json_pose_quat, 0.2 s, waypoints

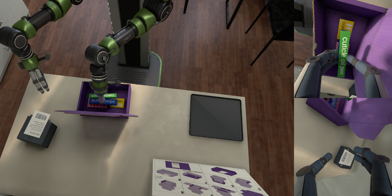R 513 -287 161, 58 40 -71, 59 39 71, 55, tips 0 -36 145, 12 35 147, -12 36 147. L 501 -37 109, 0 -6 -100, 99 17 -1, 16, tips 0 17 144, 12 -16 146, -12 -16 146. Base. Camera 879 193 1034, -39 -3 -92, -12 99 2
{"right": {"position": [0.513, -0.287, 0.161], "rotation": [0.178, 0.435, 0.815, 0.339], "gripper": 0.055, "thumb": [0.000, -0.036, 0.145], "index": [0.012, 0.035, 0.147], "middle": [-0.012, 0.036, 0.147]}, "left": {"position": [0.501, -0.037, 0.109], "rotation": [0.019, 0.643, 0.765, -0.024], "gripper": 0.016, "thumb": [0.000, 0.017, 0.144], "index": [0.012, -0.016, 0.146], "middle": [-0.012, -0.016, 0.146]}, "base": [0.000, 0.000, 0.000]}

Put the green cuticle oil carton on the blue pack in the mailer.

{"right": {"thumb": [0.000, -0.037, 0.145]}, "left": {"position": [0.501, -0.049, 0.102], "rotation": [0.001, 0.682, 0.732, 0.002], "gripper": 0.001, "thumb": [0.000, 0.010, 0.142], "index": [0.012, -0.011, 0.145], "middle": [-0.012, -0.010, 0.144]}}
